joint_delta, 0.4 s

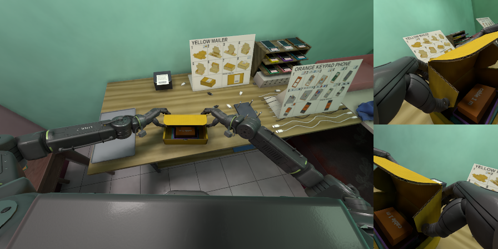R joints 13 46 -36 116 57 -27 16, 469 -81 113, 13 61 -78, 83 37 42, 41, tips 14 12 105, 18 66 105, 4 65 105, -11 66 102, -23 68 92. L joints 55 63 -90 117 -19 -10 113, 465 103 114, 14 -61 -78, -84 35 -42, 40, tips 14 -14 104, 18 -67 106, 4 -65 105, -10 -66 102, -23 -68 92. Torso joints 754. Base. Head 1 57. Camera 122 1 611, 54 1 -84, 1 -100 0

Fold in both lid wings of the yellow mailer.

R476502482483492578446498t499501500i500498500r500500500l500500500 L343484640483380507513500t499501501i500503500m500500500r500500500l500500500 B500500500 E499500
